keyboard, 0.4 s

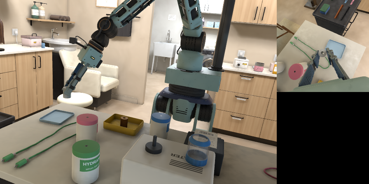R -248 262 844, -47 85 -21, -41 0 91, 29. Base. Camera 1275, 3 28 96, 100 -9 0

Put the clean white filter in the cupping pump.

> d69 r9 s64 q7 x27
